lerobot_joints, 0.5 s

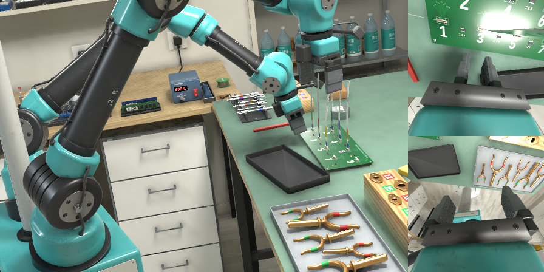R joints -9 25 92 -22 68 18, 621 -287 309, 0 0 -100, 0 -100 0, 94. L joints -16 57 83 -34 35 21, 767 58 58, 24 -8 -97, -33 -94 -1, 26. Camera -206 -1521 790, 37 86 -37, 89 -44 -13
{"right_j1.pos": -8.8, "right_j2.pos": 25.3, "right_j3.pos": 91.5, "right_j4.pos": -21.5, "right_j5.pos": 67.8, "right_j6.pos": 17.8, "right_grip.pos": 100, "left_j1.pos": -15.9, "left_j2.pos": 57.4, "left_j3.pos": 83.1, "left_j4.pos": -33.7, "left_j5.pos": 34.7, "left_j6.pos": 21.1, "left_grip.pos": 28}

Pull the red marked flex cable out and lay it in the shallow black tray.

{"right_j1.pos": -8.8, "right_j2.pos": 25.3, "right_j3.pos": 91.5, "right_j4.pos": -21.5, "right_j5.pos": 67.8, "right_j6.pos": 17.8, "right_grip.pos": 100, "left_j1.pos": -15.7, "left_j2.pos": 59.6, "left_j3.pos": 80.2, "left_j4.pos": -33.3, "left_j5.pos": 35.0, "left_j6.pos": 20.4, "left_grip.pos": 28}
